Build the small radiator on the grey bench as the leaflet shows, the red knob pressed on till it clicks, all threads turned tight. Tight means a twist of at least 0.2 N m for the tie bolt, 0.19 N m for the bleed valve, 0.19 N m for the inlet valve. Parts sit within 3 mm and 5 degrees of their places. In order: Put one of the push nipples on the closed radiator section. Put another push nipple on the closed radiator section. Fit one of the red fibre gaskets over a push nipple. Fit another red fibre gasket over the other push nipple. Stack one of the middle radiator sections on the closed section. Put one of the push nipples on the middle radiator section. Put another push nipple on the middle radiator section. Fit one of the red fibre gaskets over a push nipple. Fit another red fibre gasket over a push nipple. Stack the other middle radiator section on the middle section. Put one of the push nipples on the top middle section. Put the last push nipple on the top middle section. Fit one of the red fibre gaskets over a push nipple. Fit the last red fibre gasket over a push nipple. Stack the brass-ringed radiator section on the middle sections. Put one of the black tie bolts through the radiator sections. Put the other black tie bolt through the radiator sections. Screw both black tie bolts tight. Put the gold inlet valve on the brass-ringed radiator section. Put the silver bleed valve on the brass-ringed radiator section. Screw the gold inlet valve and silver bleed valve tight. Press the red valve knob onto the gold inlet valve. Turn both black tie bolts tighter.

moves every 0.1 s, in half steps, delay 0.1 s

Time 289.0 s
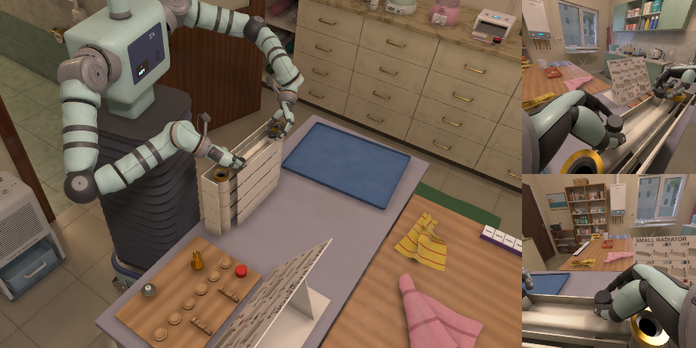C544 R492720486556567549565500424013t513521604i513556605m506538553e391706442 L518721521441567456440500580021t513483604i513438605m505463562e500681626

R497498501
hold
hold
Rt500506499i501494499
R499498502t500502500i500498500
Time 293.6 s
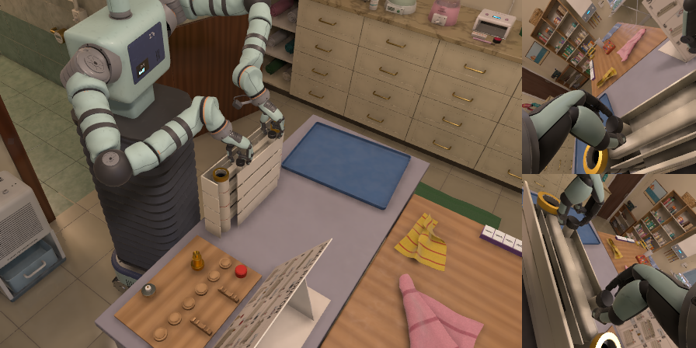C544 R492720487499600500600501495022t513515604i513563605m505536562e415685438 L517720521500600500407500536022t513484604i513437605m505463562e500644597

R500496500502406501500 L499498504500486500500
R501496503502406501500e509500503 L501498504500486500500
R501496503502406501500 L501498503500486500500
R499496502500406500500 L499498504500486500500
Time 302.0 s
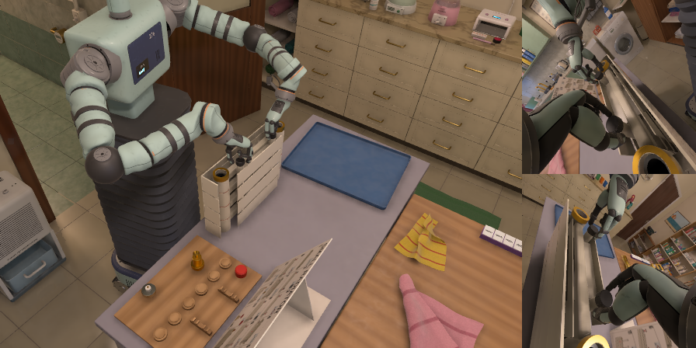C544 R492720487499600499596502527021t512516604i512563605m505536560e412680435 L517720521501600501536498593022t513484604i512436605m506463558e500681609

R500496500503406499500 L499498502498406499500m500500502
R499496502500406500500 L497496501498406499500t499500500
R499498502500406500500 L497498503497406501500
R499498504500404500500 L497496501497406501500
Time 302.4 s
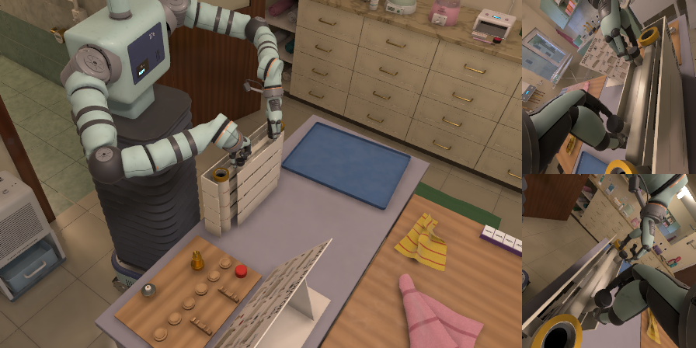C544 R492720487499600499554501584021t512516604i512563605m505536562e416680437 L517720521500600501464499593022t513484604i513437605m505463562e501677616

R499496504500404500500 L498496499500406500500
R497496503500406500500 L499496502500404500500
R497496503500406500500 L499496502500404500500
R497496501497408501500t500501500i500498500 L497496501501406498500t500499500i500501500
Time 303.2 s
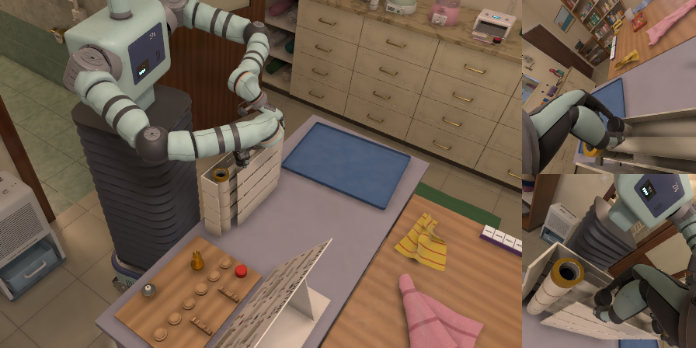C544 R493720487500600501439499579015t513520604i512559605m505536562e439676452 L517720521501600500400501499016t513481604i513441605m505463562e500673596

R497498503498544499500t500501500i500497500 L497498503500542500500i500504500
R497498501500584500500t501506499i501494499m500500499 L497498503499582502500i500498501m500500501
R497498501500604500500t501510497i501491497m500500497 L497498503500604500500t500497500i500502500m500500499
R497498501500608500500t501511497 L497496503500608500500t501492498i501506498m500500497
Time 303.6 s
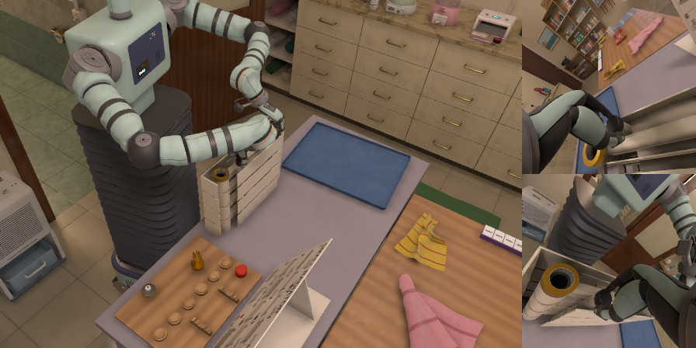C544 R493720487500600500468500595013t512521604i512558606m506536562e433679447 L517720521500600500405500531016t513481604i513442605m505463563e501675603

R497498501500608500500t501512497i501489497m500500497 L499496502500608500500t501488498i501511497
R497496501501608498500m500500497 L499496502497610501500m500500497
R497496501501610498500e443494471 L499496504497610501500m500500497
R499498504501610498500m500500497 L499496502497608501500
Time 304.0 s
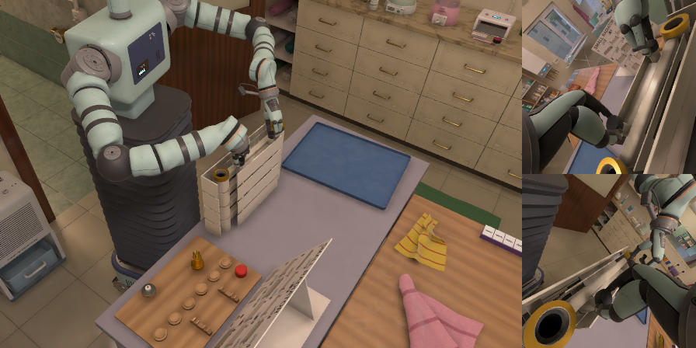C544 R492720487499600499549501587011t513523604i512557605m506536558e417680437 L517720521500600501460499591012t514477604i513442605m505463560e501677616

R499498504501608498500 L499496502499608502500i502511498m500500497
R497496503501608498500e505504504 L499496502500608500500t499492498
R499498504501608498500m500500498 L499496502498608499500
R499498504499608497500 L497498503500608500500m500500498
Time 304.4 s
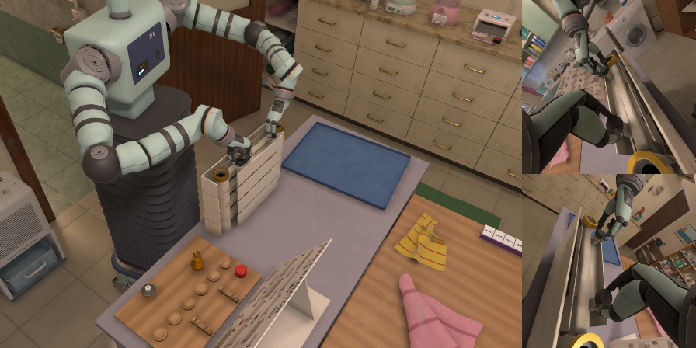C544 R492720487499600500597501522011t512523604i512557605m506536555e413678435 L517720521500600501540499591012t514477604i513442605m505463556e501679608

R499496504498606499500 L497496503500604500500
R499496504498600499500 L497496501500600500500
R499496504496572499500m500501499 L497496503501572498500m500499498
R499496502496532499500 L496496505501532498500
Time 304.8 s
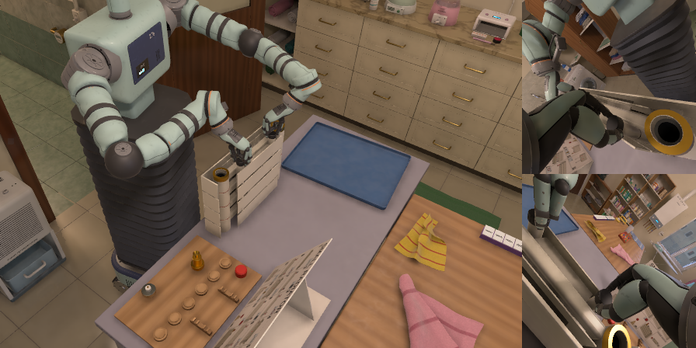C544 R492720487500600501584501445011t512523604i512557605m506536554e425679441 L517720521499600499594501534012t513477604i513443605m505463555e495673582

hold
R498496506 Lt499495499i500506498
Lt499498499i500503499m500500501
Lm500500502
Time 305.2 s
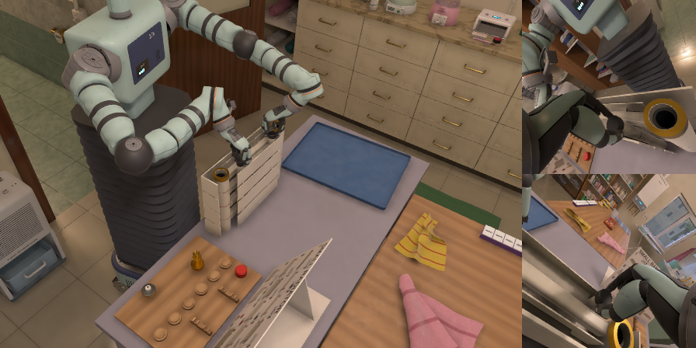C544 R493720487500600500575499434012t512523604i512557605m506537553e429678444 L517720521500600499598501521013t513477604i513443605m505462553e492671576

Li501504499
L498496506m500501502
R498496506 L497496508
hold
hold
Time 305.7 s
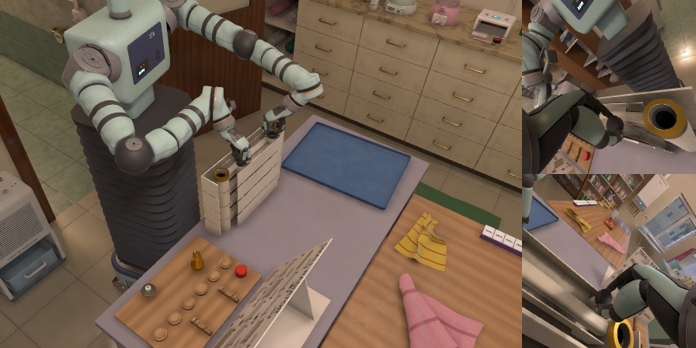C544 R492720487500600499575499434012t512523604i512557605m506537553e429678444 L517720521500600500598500521013t513478604i513442605m505463555e493671577

R499496504t501510498
R499496504502504501500t501505499i501495499 L496496505500504500500t500499500i500502500
R499496504502506501500t500500499i500501500 L496498505500508500500t500501500i500499500
R499496504500500500500t500499500 L496498505501502498500
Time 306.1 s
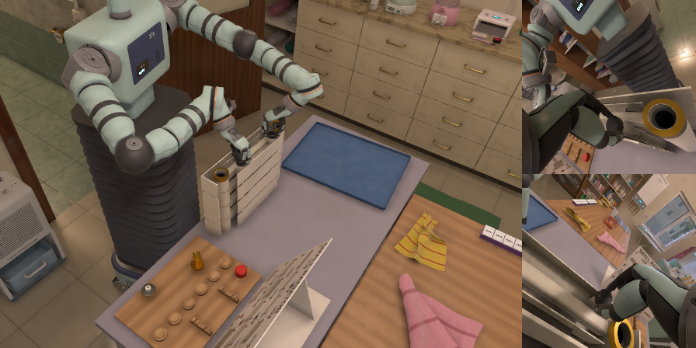C544 R493720487500600500574500433012t512522604i512557605m506537553e429678444 L517720521500600500598500519014t512478604i513442605m505463556e492671576

R499496504498488499500t500498500i500502500 L497496503501488498500t500502500i500498500
R499496504499450502500t500498500i500502500 L499496504500448500500t500502500i500498500
R497498503501412503500t500497500i500503500 L496496505500410500500t500503500i500497500
R497498501500394500500t500495500i500504500m500499504 L495498507498396499500t500503500m500500501
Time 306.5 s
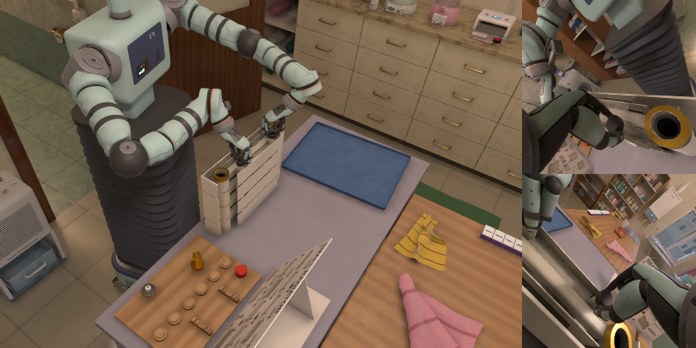C544 R493720487498600500589501454016t512520604i512560605m506537553e426679442 L517720521501600501590499544016t512480604i513439605m505463556e495674583

R497496501501390498500t501496500m500500505 L496498505497392501500t500503500m500500503
R497496501501390498500m500500506 L497496503497390501500i500499500m500500504
R498496499503392499500m500500505 L499496502497390501500m500500505
R501496498503392499500m500500504 L499498502496392501500t501502501
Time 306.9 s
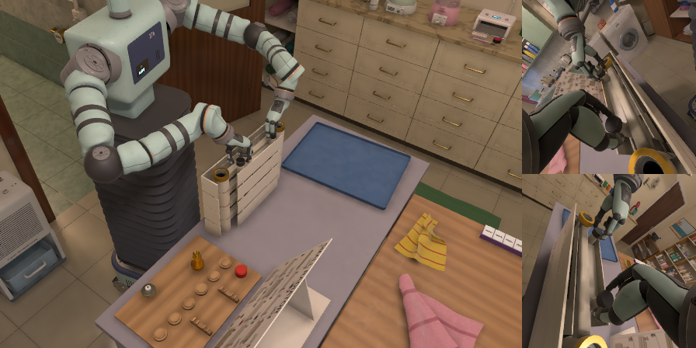C544 R492720487499600499594502535021t513516604i512563605m506537558e413679435 L517720522501600502528498596020t512483604i513438605m505464559e501679608

R503496499503392499500 L497498501496394499500
R502496501502392501500m500500502 L497496501498394499500m500500501
R499496502500392500500 L499496502497392501500m500500501
R497496503500392500500 L500496500497390501500
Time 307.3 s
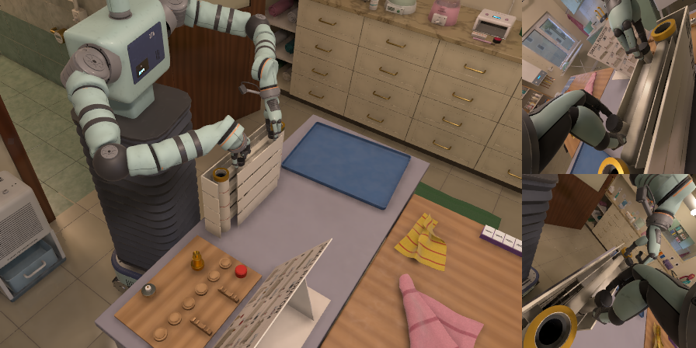C544 R493720487499600499537501593021t513516604i512563605m506537562e418679437 L517720521500600501449499586022t513485605i513437605m505464562e502675616

R497496503500392500500 L498496499500390500500
R497496501500392500500 L499496502501390498500
R497498501499398502500t500502500i501497500 L499496502501398498500t500496500i500503500e492476416
R499496504497434501500t500508500i501491500 L497496501501434498500t500494500i500505500
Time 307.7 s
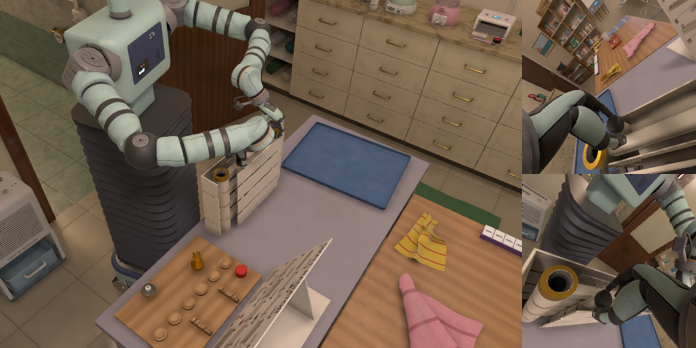C544 R493720487500600501457499590021t513516604i512564605m506536562e434678447 L517720521500600499402500520022t513485605i513437605m505464562e501673603

R499496504498472499500t500501500i501498500 L497496503503472499500
R497496503498496499500t500506499i500494499m500500499 L497496503502496501500t500494500i500505500
R495496502498514499500t500502500i500497500m499500500 L497496503500512500500t500495500i500505500
R497498503498552499500i500496500 L497498503500550500500t499500500i500503500
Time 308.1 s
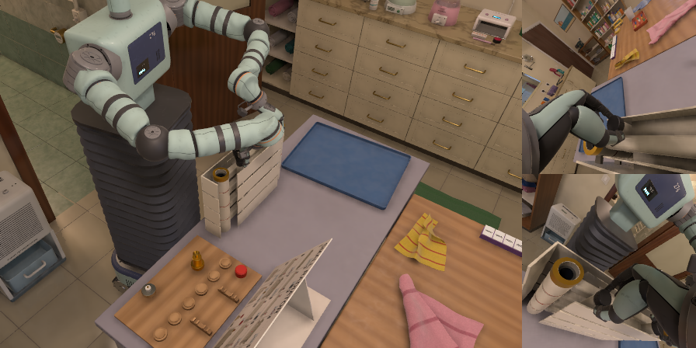C544 R493720487500600500440500580014t513520604i513558605m506536562e440675452 L517720521500600500400500501014t513479605i513442605m505464562e501670596

R497498501498590499500t500501500i500499500 L497498501502590501500t500496499i501504499
R497498501500606500500t500505499i500495499m500500499 L499498504500606500500t500492498i501509498m500500498
R497498501500608500500t501509498i501491498m500500497 L497496503500608500500t501489497i502511497m500500497
R497496501500608500500 L497496503500610500500t500490497i501512497
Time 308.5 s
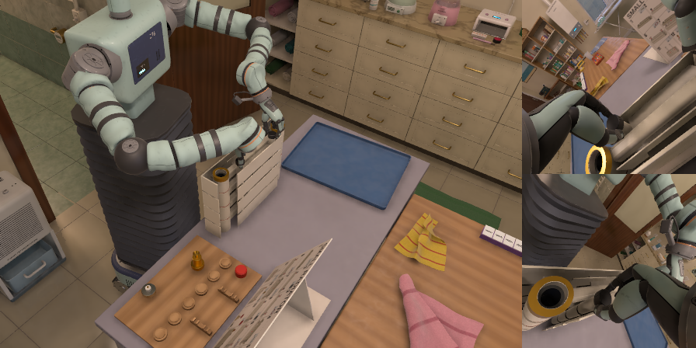C544 R493720487499600499503501600013t513521604i513557605m505536562e428679443 L517720521500600501422499562012t513477605i513442606m505464561e502674609

R497496501501610498500t501511498i502490497m500500497 L497496501497610501500t500490497i502513496m500500497
R497498501501610498500m500500497e446492472 L497496501497608501500i502513497m500500497
R497496501501608498500i501490497 L497496503499608502500
R497496503501608498500m500500497 L497496503499608502500t500491498m500500497
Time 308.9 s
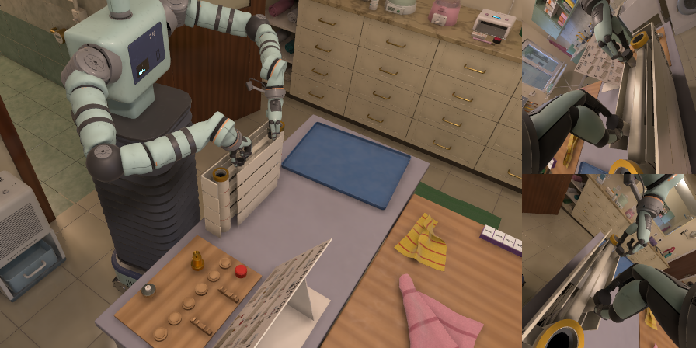C544 R493720487498600499576502565012t513521604i514556605m505536558e414678435 L517720521501600501494499600011t513476604i513442606m505463558e502675616

R496498505501608498500 L497496501499608502500
R498498506499608497500 L497496501500610500500
R499496504499608497500m500500498 L497496503498608499500m500500498
R499496504499606497500 L497496503500606500500
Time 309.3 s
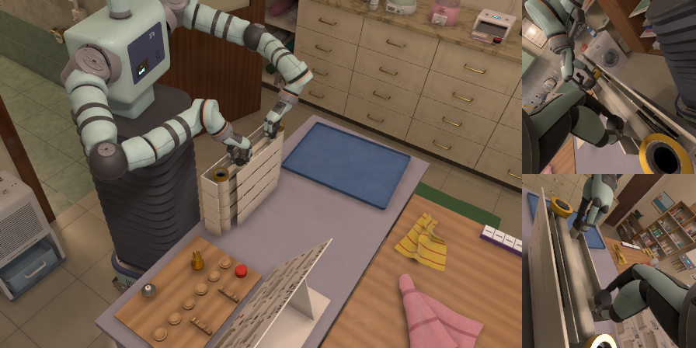C544 R492720487499600500599501487012t512521604i513556605m505536555e416677436 L517720521500600500570500571012t512477604i513443606m506463555e500677602

R499496504498598499500 L499494504501598498500
R499496504498564499500t502511497m500501499 L496496505501562498500t501490497m500499499
L495496507503524499500
R498496506 Lt501491498i501511497m500499499
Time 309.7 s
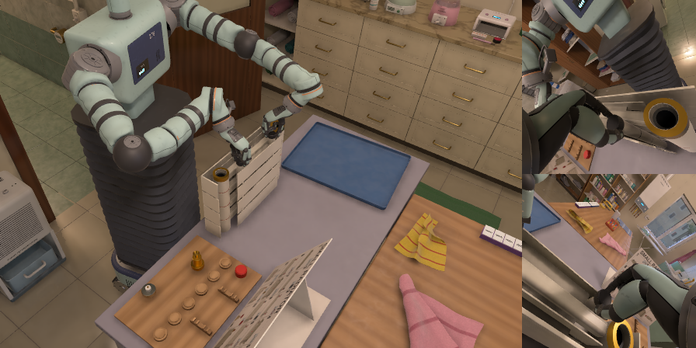C544 R493720487501600500576500435012t512521604i513556605m505537554e428676443 L517720521499600499598501521012t513477604i513443606m506463553e493672578

Lt501495499i501507498
Rt501509498i501492498 Li501506498
R498496506500504500500t500503499i500497499 L497496508501502498500t500498500i500502500
R498496506500508500500t500499500i500501500 L497496508500506500500t500500499i500500501
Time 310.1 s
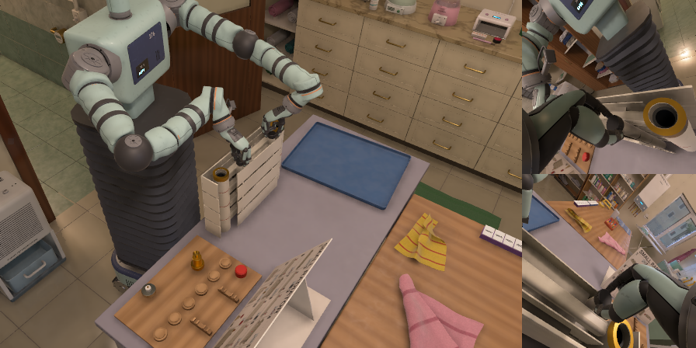C544 R492720487500600500575500434012t513522604i513556605m505537553e429676443 L517720521500600500598500520013t513478605i513443605m506462553e492671576

R498496506500502500500t500498500 L497494508500502500500t500501500i500499500
R499496504499490502500t500498500i500501500 L496496505500490500500t500502500i500499500
R499498504499458502500t500497500i500502500 L496498505500458500500t500503500i500498499e524530562
R499498504500424500500t500496500i500504500 L498496506498424499500t500505500i500495500m500501501
